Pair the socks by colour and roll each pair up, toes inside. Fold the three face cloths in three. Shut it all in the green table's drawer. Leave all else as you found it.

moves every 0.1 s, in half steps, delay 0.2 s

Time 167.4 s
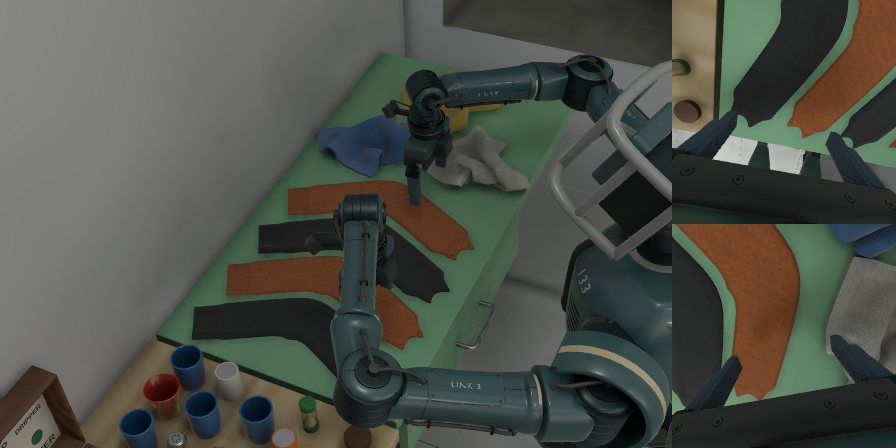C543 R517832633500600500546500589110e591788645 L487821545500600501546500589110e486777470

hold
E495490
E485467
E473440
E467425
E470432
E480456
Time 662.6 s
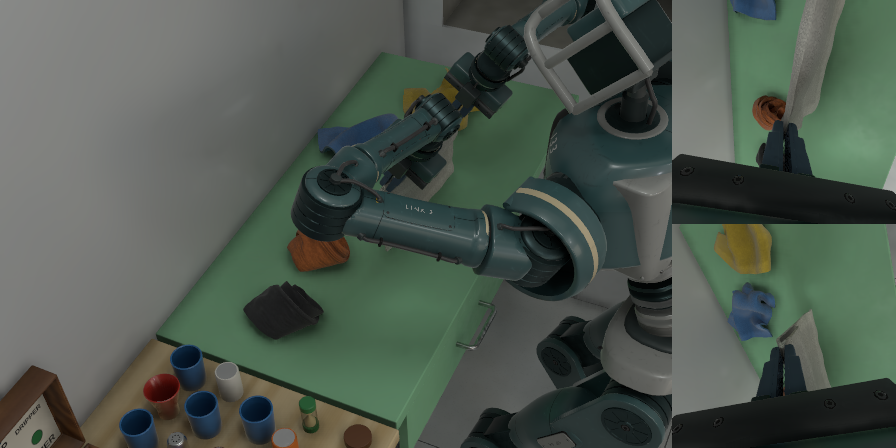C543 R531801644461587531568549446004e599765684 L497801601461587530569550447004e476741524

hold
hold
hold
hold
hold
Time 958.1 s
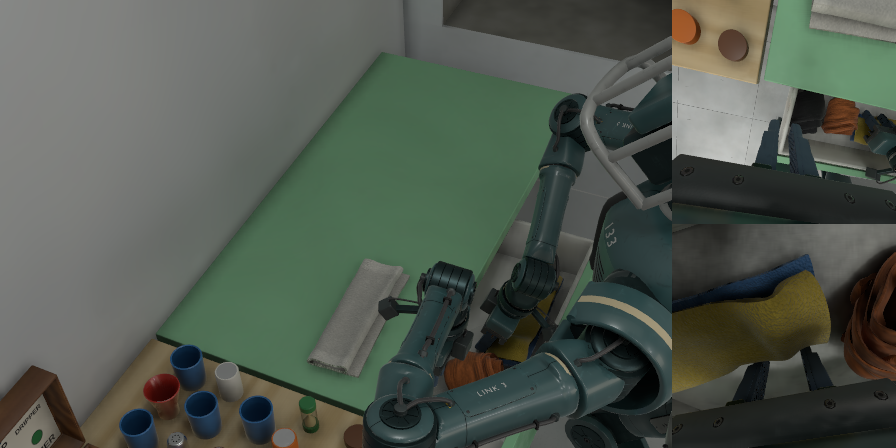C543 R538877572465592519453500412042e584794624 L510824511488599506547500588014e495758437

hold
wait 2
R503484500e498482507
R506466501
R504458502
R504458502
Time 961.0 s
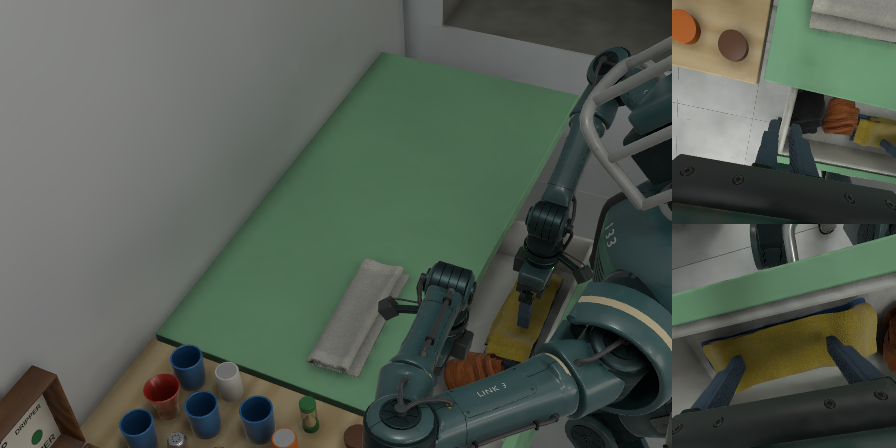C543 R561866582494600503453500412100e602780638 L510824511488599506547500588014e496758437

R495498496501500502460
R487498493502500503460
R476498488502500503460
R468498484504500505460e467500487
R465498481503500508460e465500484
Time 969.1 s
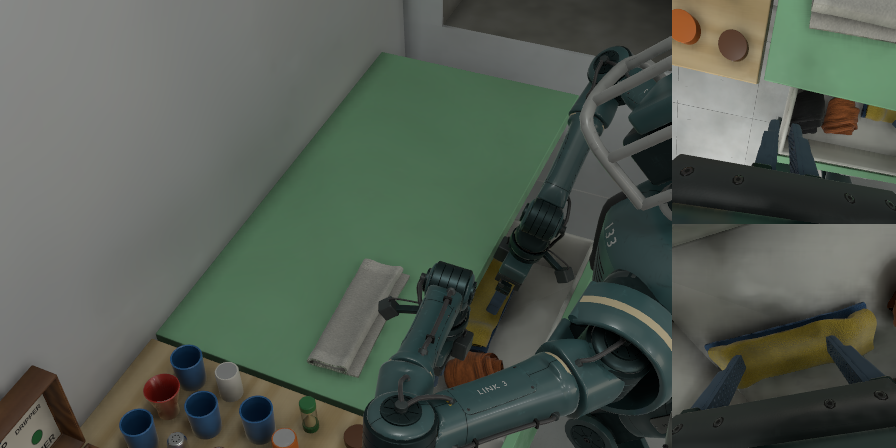C543 R549864591474595514453500411100e603780638 L510824511488599506547500588014e496757437

R510450493496498491500
R507450492495498494500
R505462496496498495500e505470504
R502476499499498496500
R500490500
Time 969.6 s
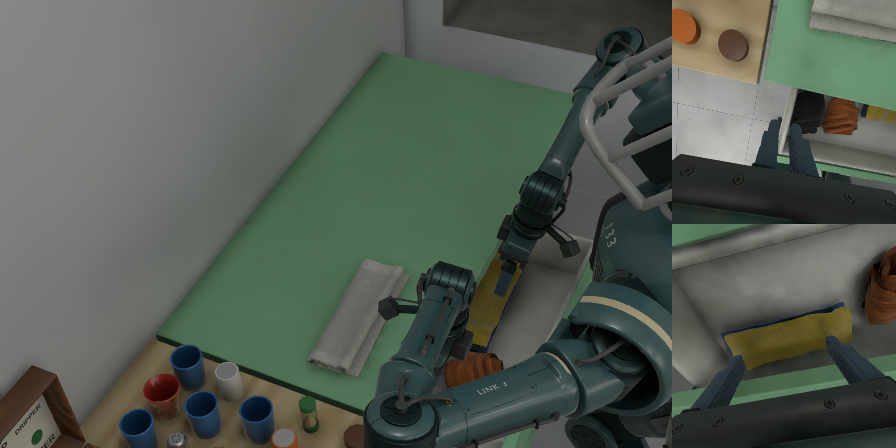C543 R551850589480597509456499410100e605771640 L510824511488599506547500588014e496757437

hold
R500500500
hold
R500500500500500500460 L500500500500500500539
R500498500500498500460
R498496501499498498460 L498500501
R498492501499496498466 L497500502
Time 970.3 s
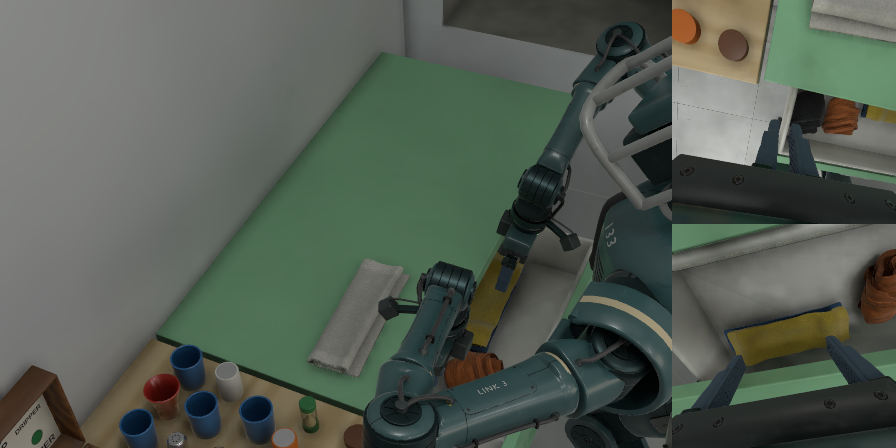C543 R551848589481598509456500410096e605768640 L510824511488599506547500588016e496757437

R498488501499492498500 L497500502
R497484500499488498500 L495500504
R496482501499486496500 L492500506
R494478502499482496500 L490500507
R494474502499480496500 L489500506
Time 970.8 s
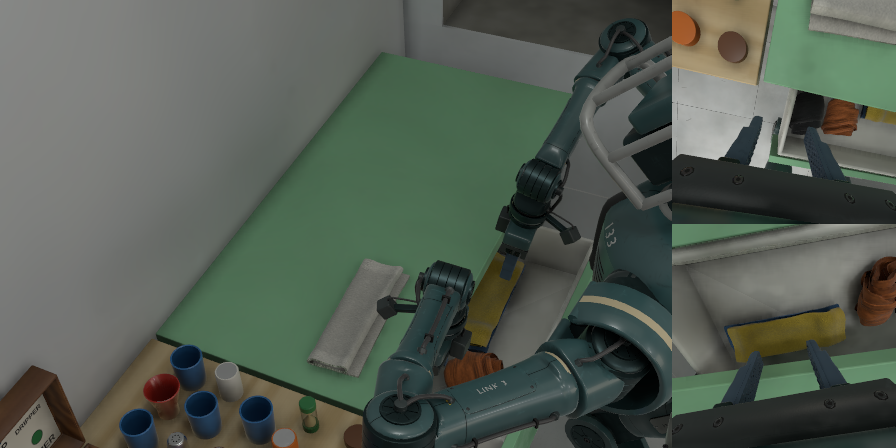C543 R551845589482598507462500407052e606767640 L509824512488599506547500588053e495757437

R494472502498478494500 L489500506
R493472500497474492500 L489502509
R491474502498470491500 L486502511
R490478503500468493500 L483500511
R487482503500466493500 L483500511
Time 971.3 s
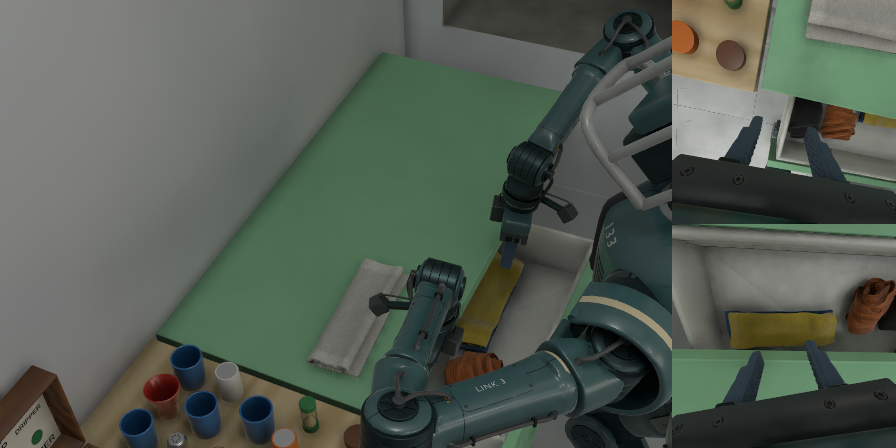C543 R549838590486599502482500402053e607762640 L506824514488599506547500588053e495757439

R484482502501464494500e488484494 L484502512
R481484502502462496500e484484492 L483502513
R480486500502462496500 L483502513
R477488500502462496500 L483502513
R477490500502462496500 L484502512
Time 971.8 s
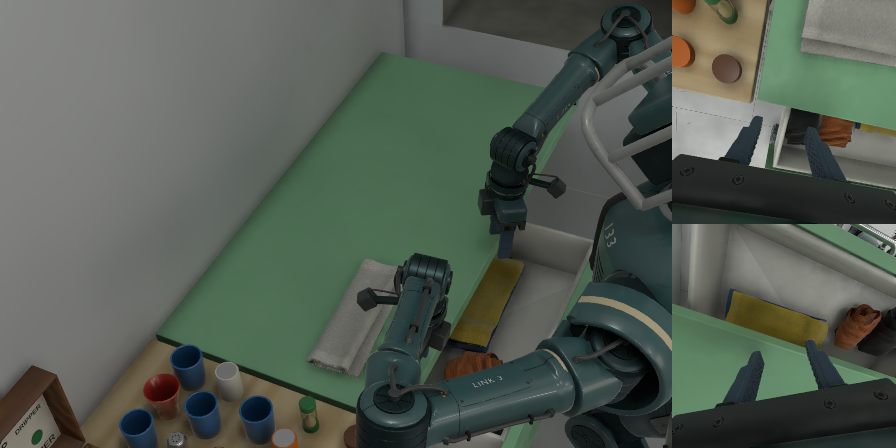C543 R545833590492600499515501401053e604758638 L502824517488599506547500588053e494757441

R479490499502462493500 L485502514
R476492498501462494500 L484502515500498500500
R476494498502462496500 L484504515
R476496498502462496500 L484504515
R476496498502462496500 L485502514499500498500
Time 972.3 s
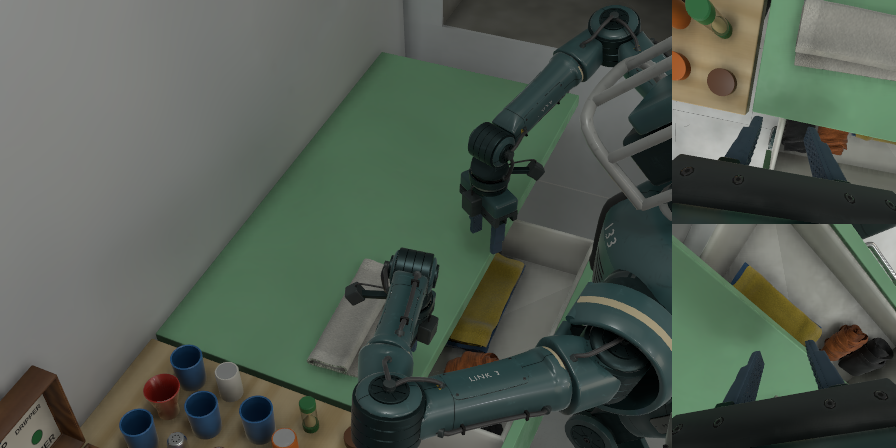C543 R539830590497600499549500413053e598757636 L497825521488599506546500589053e492757445

R476496498502462499500 L485502514
R476498498502462499500 L484504515
R474498499502464499500 L484504515500498500500
R474498499502464499500e481496489 L484502512
R477498500500464500500e484492489 L487502513
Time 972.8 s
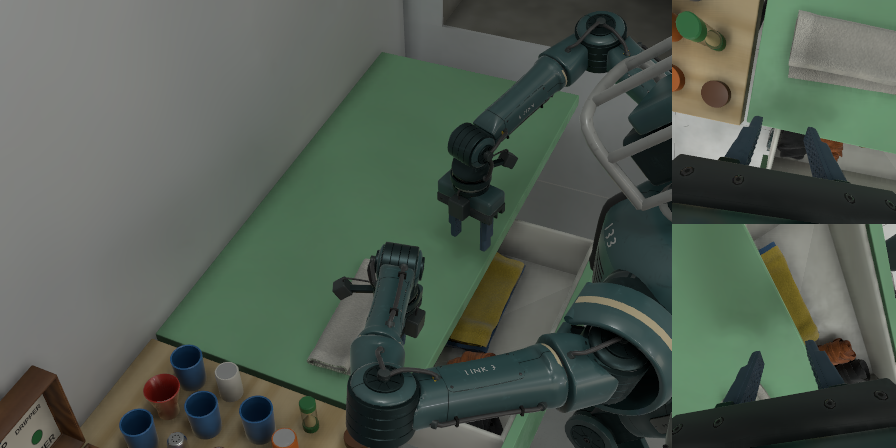C543 R532829590500600500577500437053e592758633 L493826525489599505546500589053e491757449

R484498499501478502500e490498493 L492502509
hold
R500500500500500500500
hold
R500500500500500500500
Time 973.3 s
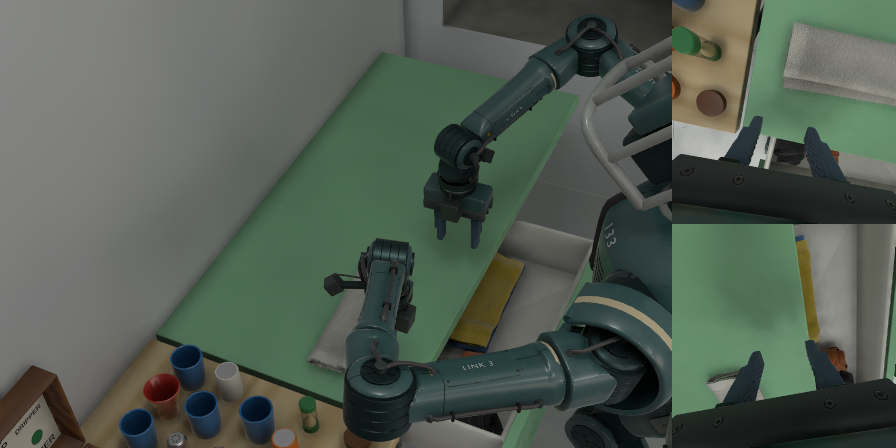C543 R528829590500600501590500457053e588758631 L490826528489599505545500589053e490757452

hold
R494500499500490500500 L497502502
R484500499500476500500 L489502509
R474500499502466499500 L485504514e497494512
R472498499502462499500 L485506517500498497500
R472498496500462500500 L485504517
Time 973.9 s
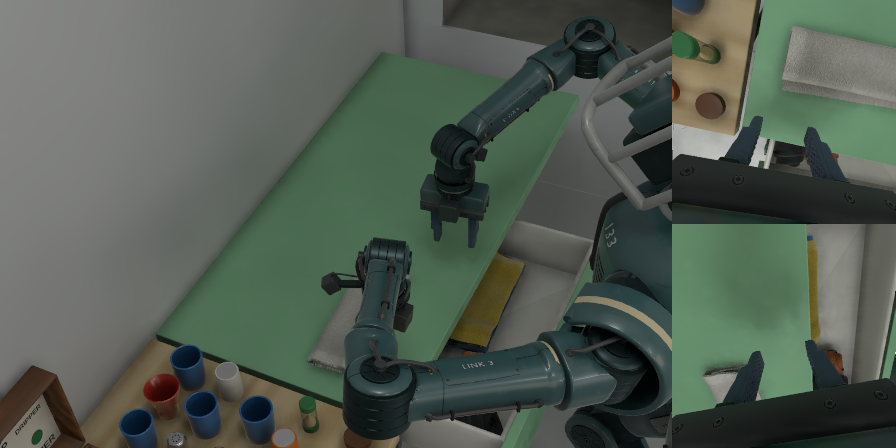C543 R525829590500600501595500468053e587758630 L488827529489599505545500589053e490757452

R472498496501462502500 L485504514
R470500498503462500500 L485504514
R470500498502462499500 L485506514
R472500496500462500500 L484506515
R472498496501462502500 L484504515
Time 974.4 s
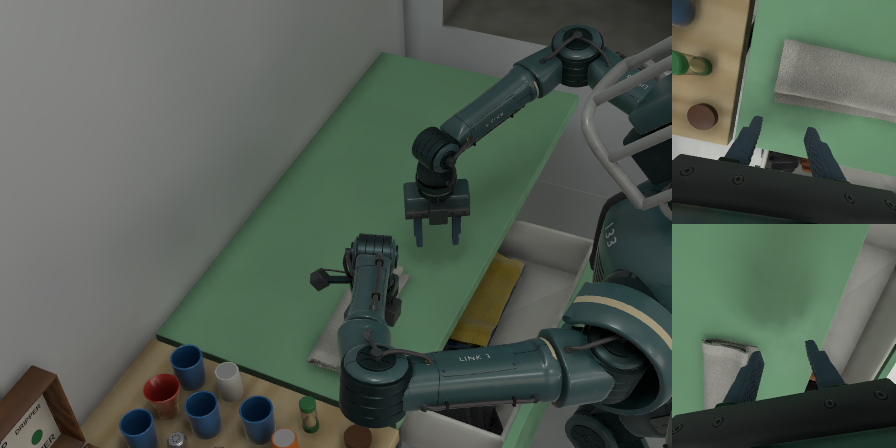C543 R517828589500600503600500504053e581759626 L484828533490599505544500590053e489757457

R469500496503462500500 L485504514499498498500
R468502494503462500500 L485506514
R470504493500462500500 L485508514
R470504493500462500500 L487506513499500498500
R467506493501462502500 L485506514499498498500
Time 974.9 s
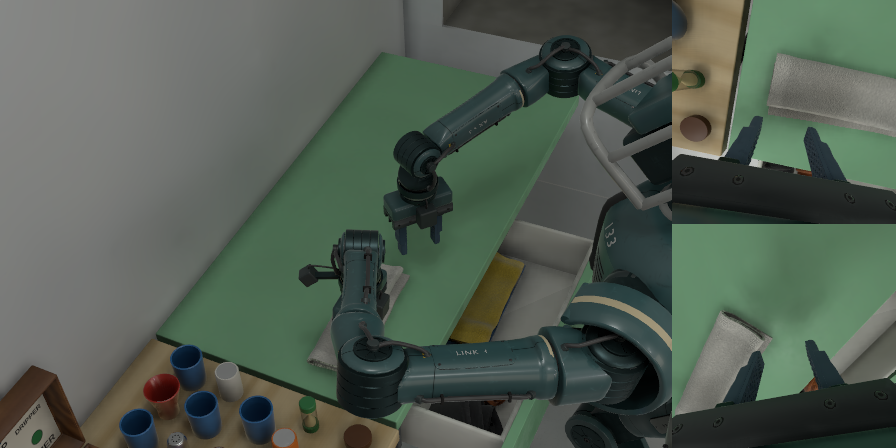C543 R509828588499600504592500540053e575761621 L480830537491599504543500590053e488758461

R466508491501462502500 L484508512
R467510490501464502500 L486508511
R467510490501464502500 L487506513500500500500
R470510490501468502500 L487506513499498498500
R473510491501470502500 L487508510
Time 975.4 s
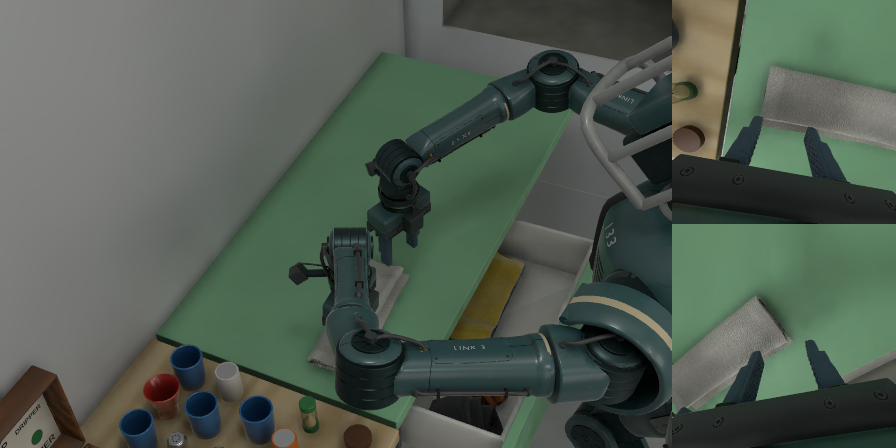C543 R500831585497600504572500569053e570764616 L476831540492600504542500591053e488760465

R474510492501474502500 L489506509
R476508491501476502500 L490504507
R480506493501480502500 L492504506e500496510
R484506495500482500500 L492504506
R488506494500486500500 L495502506499500498500
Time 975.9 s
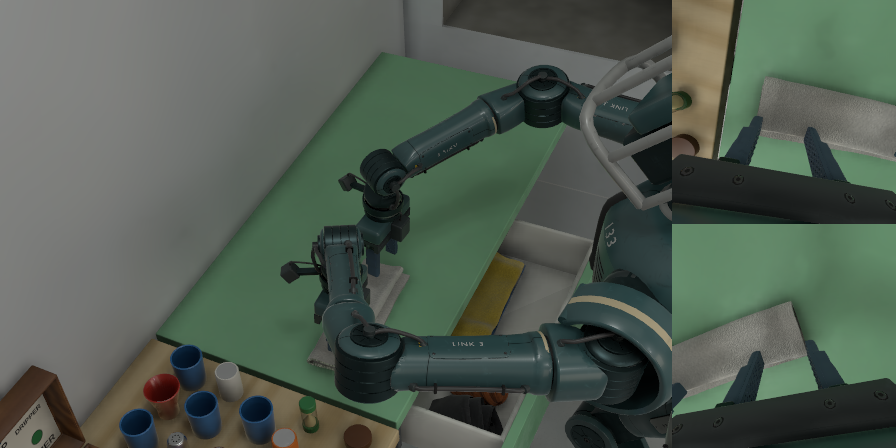C543 R493833583494600504552500586053e565767610 L473833543493600503542500591053e487761469

R491504494500490500500 L495504504
R493504498501492502500
R494502499501494502500 L498502501
hold
R497500500
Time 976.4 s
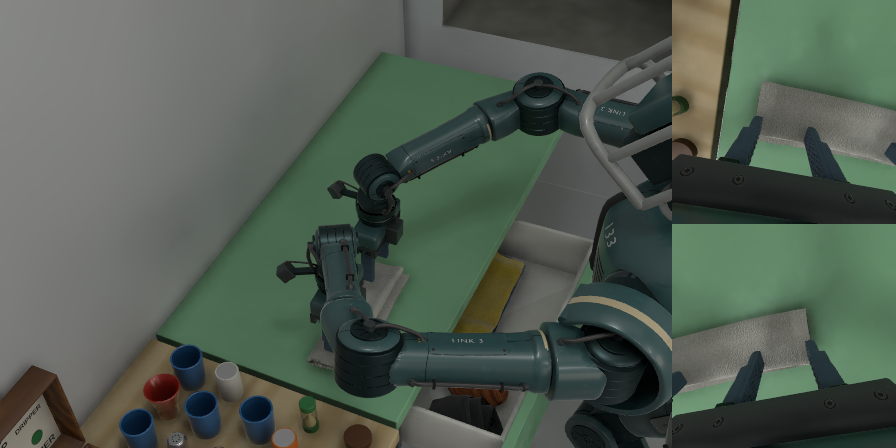C543 R490834582494600503542500591053e563768607 L472834544494600502542501591053e487761471

hold
hold
hold
R502510499 L502510499
R504522499 L502520499
R504526499 L503526498
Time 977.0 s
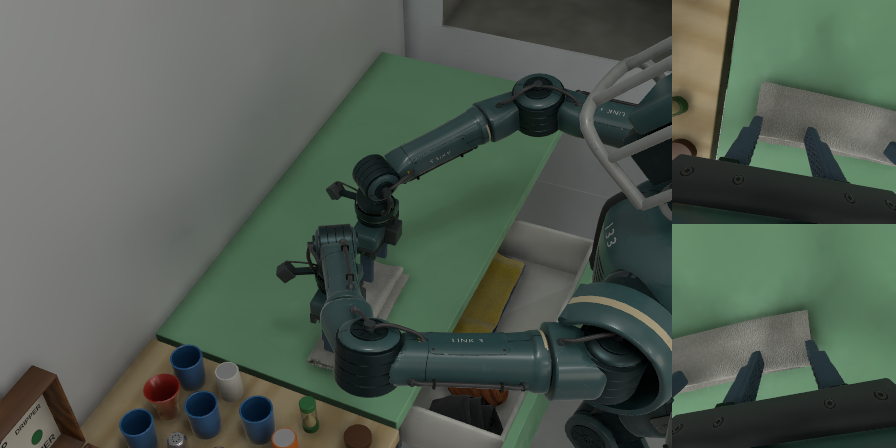C543 R489834582493600503541500591053e562768606 L472834544493600502542501591053e487761471

R503524500 L503524498
R502514499 L502514499
L500504500
hold
R500500500
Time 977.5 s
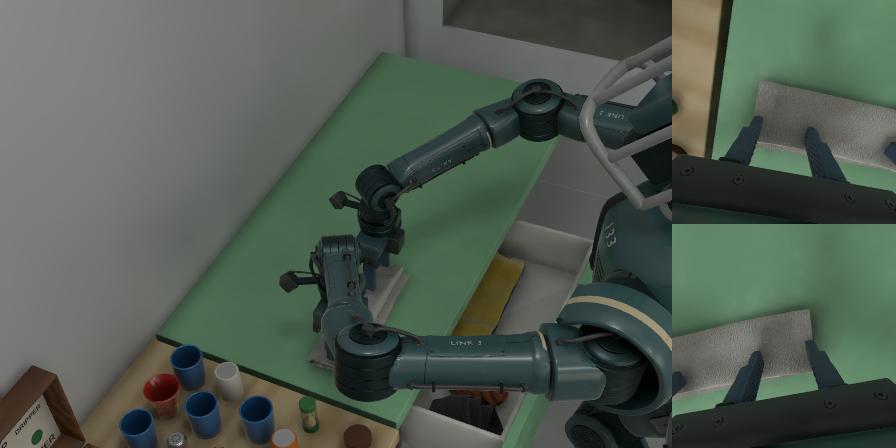C543 R490840582493600503541500591053e563771606 L472839544493600502541501591053e487764471

R500502500 L500502500
R500508500 L500508500
R500514500 L500514500
R500518500 L500518500
R500518500 L500516500
R500512500 L500510500502498499497
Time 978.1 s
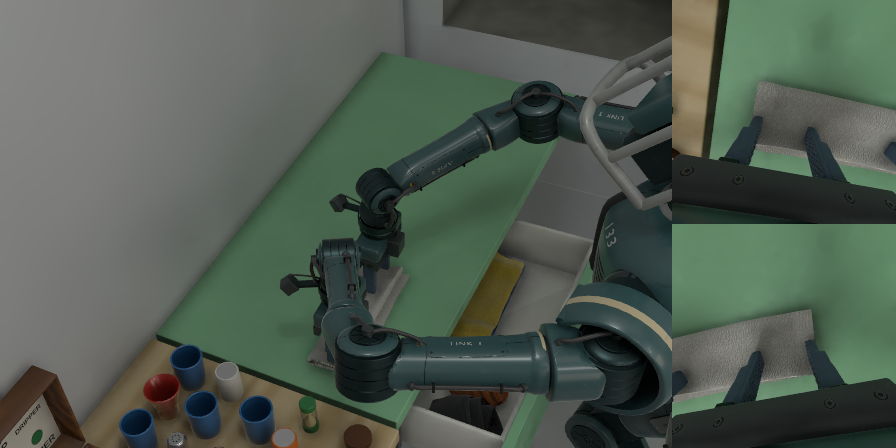C543 R490842581493600503541500591053e562772606 L472842544493600502542501591053e487765472

L500506500502498499509
L500506500500500500500
hold
hold
hold
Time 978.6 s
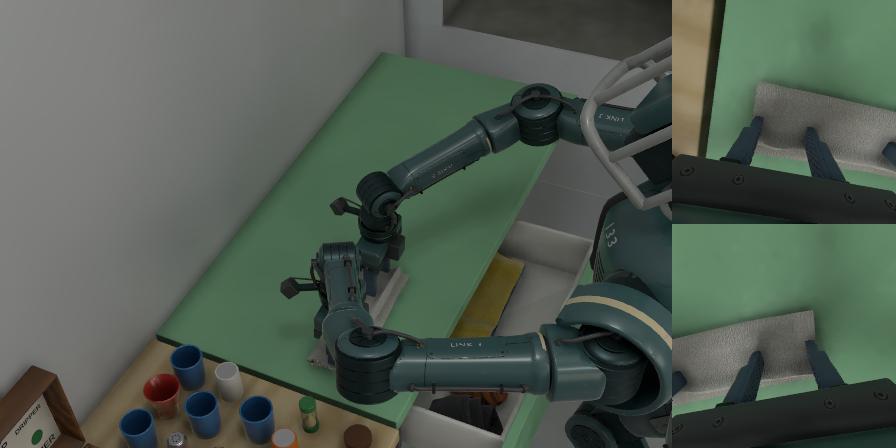C543 R490843581493600503541500591052e562773606 L472843544493600503541500591051e487766472

R500504500499500498497 L500504500500500500497
hold
R500504500500500500497 L500506500500500500497
L500506500499500498497
R501504502500500500497 L502504499499500498497
hold
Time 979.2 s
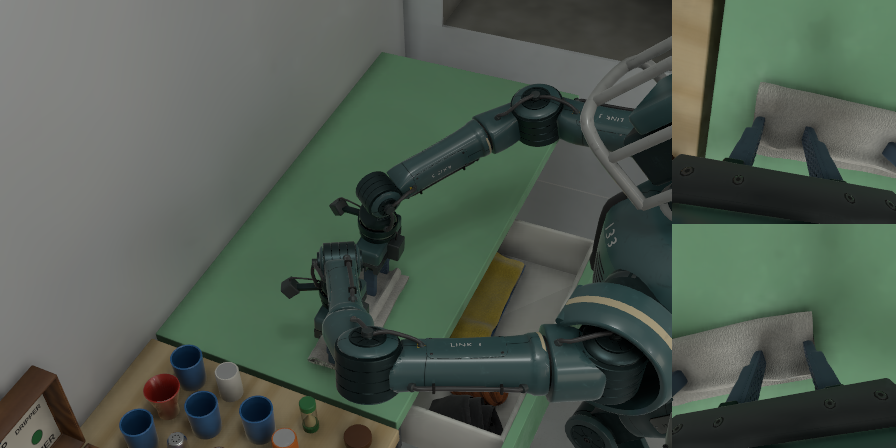C543 R490843581493600503541500591048e562773606 L472843544493600503541500591046e487766472

R500504503502500499497 L500504497500500500497
hold
R501504502500500500497 L499506498500500500497
hold
R501504504502500499497 L500504497497500500497
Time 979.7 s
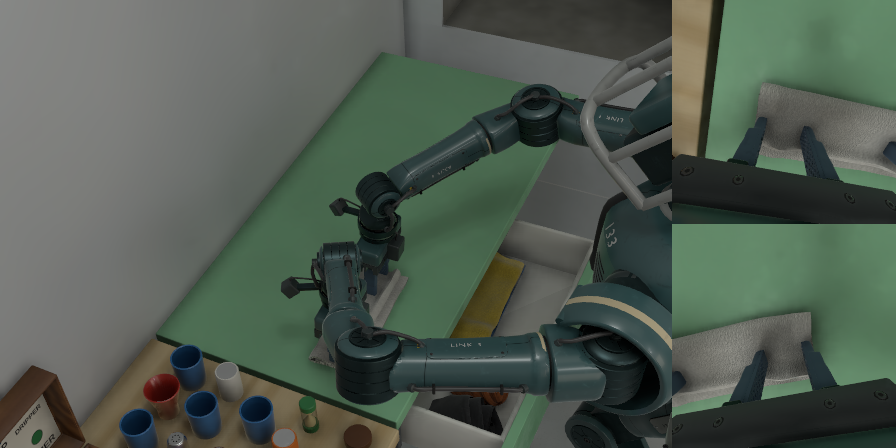C543 R490843581493600503541500591041e562773605 L473843544493600504541499591040e487766472

hold
R501504502500500500497 L499506498499500498497
hold
R500504503500500497497 L500504497500500500497
hold
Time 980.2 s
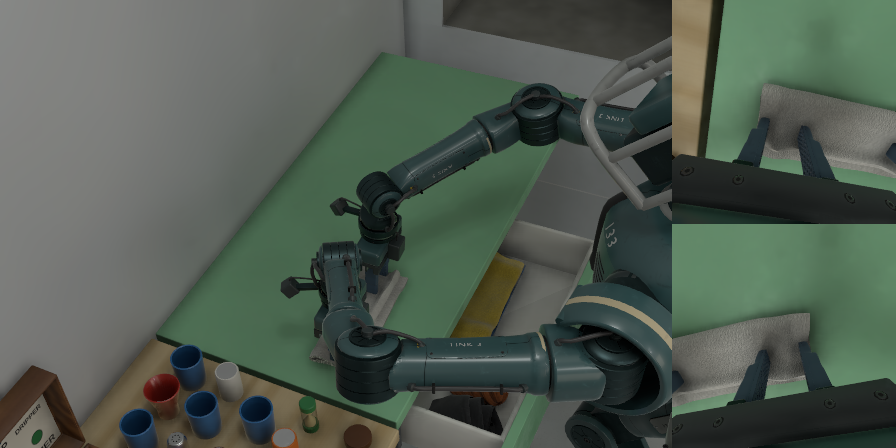C543 R490843581493600503541500591037e562773606 L472843544494600503541500591036e487766472

R501504502500500500497 L499506498500500500497
hold
R500506503500500500497 L500504497497498500497
hold
R501504502502500499497 L500506500500500500497
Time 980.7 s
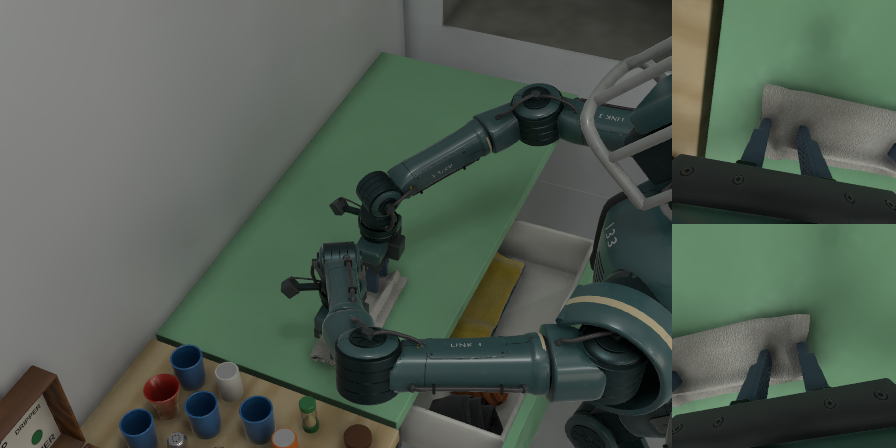C543 R490843581493600503541500591031e562773606 L473843544493600503541500591031e487766472

hold
R500504500500500500497 L500506497499500498497
hold
R501506502500500500497 L499506498500500500497
hold
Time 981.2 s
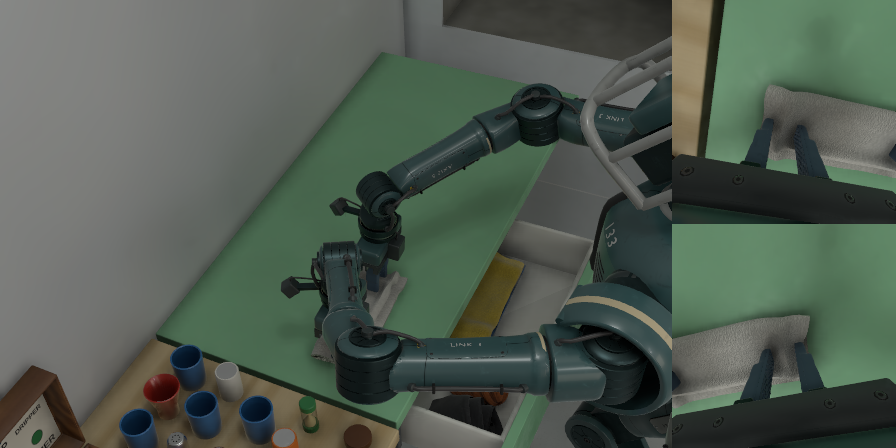C543 R490843581493600503541500591027e562773606 L473843544493600503541500591027e487766472

R500504503502500499497 L500506497499500498497
hold
R500506500499500498497 L500506497498500501497
hold
R501504502500500500497 L499506498499500498497
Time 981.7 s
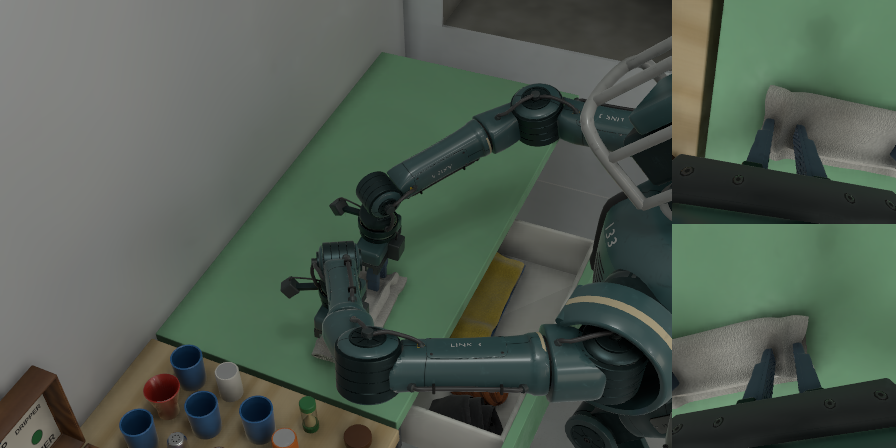C543 R490843581493600503541500591022e562773606 L473843544494600503541500591024e487766472

L499506498499500498497
R501504502502500499497 L500506497499500498497
L500506497500500500497
R498506501500500500497 L499506496500500500497
L500506497497500500497
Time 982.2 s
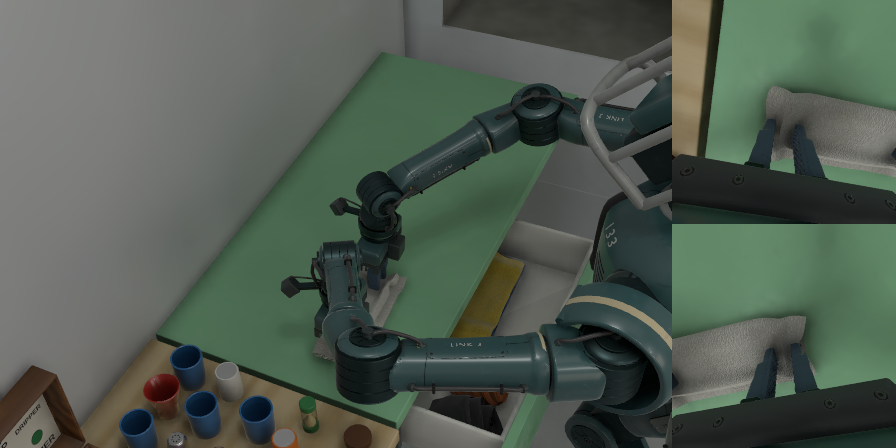C543 R490843581493600503541500591019e562773606 L473843544494600503541500591022e487766472

R501504502500500500497 L499506498497498500497
L499506498500498500497
R500504503502500499497 L499506496500500500497
L499506496499500498497
R502506503500500497497 L500508497499500498497
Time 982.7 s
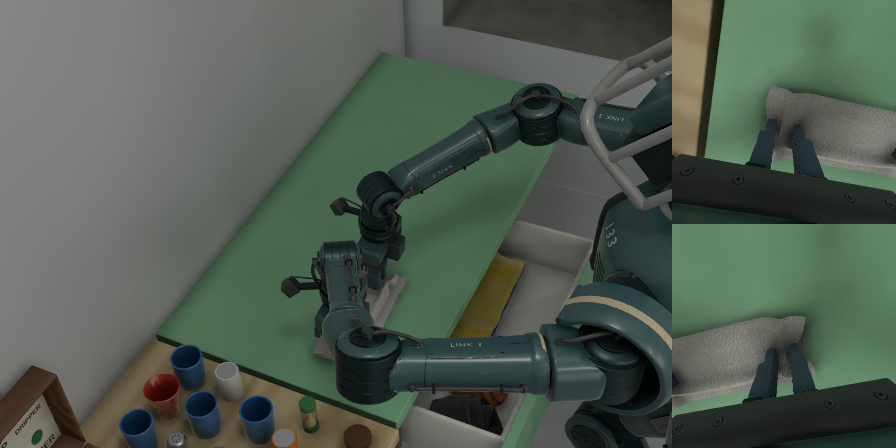C543 R490843581493600503541500591015e562773606 L473843544493600504541499591021e487766472

R502506503499500498497 L500508497497500500497
R500506503500502500497 L500506497498500501497
R500506500502502499497 L500506500500500500497e501492504
R499506498502500499497e496496495 L500508500499500498497e499494508
R499504498500500500497 L501506502497500500497e499504506
